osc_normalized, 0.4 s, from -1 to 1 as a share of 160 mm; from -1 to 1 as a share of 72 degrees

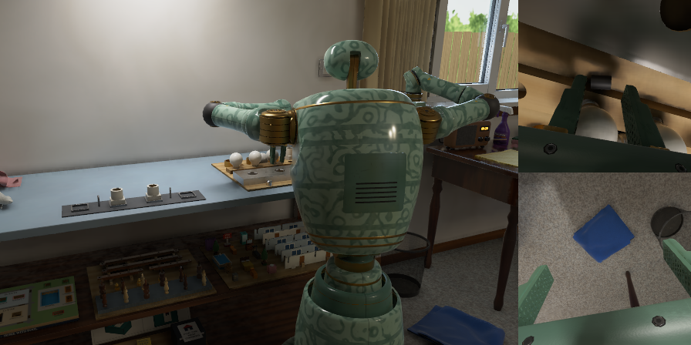R 455 -369 176, 0 0 -100, 99 17 -1, 110. L 515 163 51, 10 5 -99, -39 92 1, 36. Base. Camera -1247 481 522, 95 -13 -28, -13 -99 1

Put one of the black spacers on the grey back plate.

[0.000, 0.000, 0.000, 0.000, 0.000, 0.000, -1.00, 0.000, -0.003, -0.011, 0.000, 0.000, 0.000, 0.34, 0.000, 0.000, 0.000]
